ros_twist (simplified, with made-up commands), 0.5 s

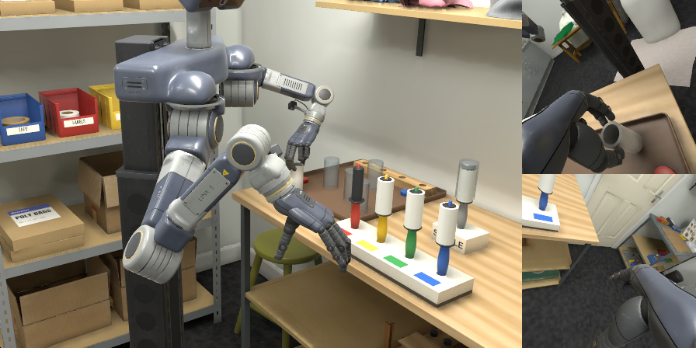R 363 -435 217, 0 0 -100, 100 0 0, 96, tips 15 -12 123, 21 106 124, 4 106 125, -13 107 122, -28 104 102. L 225 435 94, 0 0 -100, 46 89 0, 43, tips 15 -18 124, 24 -76 126, 6 -75 125, -10 -41 66, -21 -39 60. Base. Camera 454 -1413 731, -18 92 -34, 98 19 1

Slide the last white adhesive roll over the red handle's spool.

right_twist: {linear: {x: 0.000, y: 0.000, z: 0.000}, angular: {x: 0.00, y: 0.00, z: 0.00}}
right_gripper: {position: 0.096}
right_thumb: {thumb_x: 0.000, thumb_y: 0.000, thumb_z: 0.000}
right_index: {index_x: 0.000, index_y: 0.000, index_z: 0.000}
right_middle: {middle_x: 0.000, middle_y: 0.000, middle_z: 0.000}
right_ring: {ring_x: 0.000, ring_y: 0.000, ring_z: 0.000}
right_little: {little_x: 0.000, little_y: 0.000, little_z: 0.000}
left_twist: {linear: {x: 0.000, y: 0.000, z: -0.023}, angular: {x: 0.00, y: 0.00, z: 0.00}}
left_gripper: {position: 0.020}
left_thumb: {thumb_x: 0.000, thumb_y: -0.012, thumb_z: -0.002}
left_index: {index_x: 0.000, index_y: 0.013, index_z: 0.000}
left_middle: {middle_x: 0.000, middle_y: 0.009, middle_z: 0.000}
left_ring: {ring_x: 0.000, ring_y: 0.000, ring_z: 0.000}
left_little: {little_x: 0.000, little_y: 0.000, little_z: 0.000}
cmd_vel: {linear: {x: 0.000, y: 0.000}, angular: {z: 0.000}}
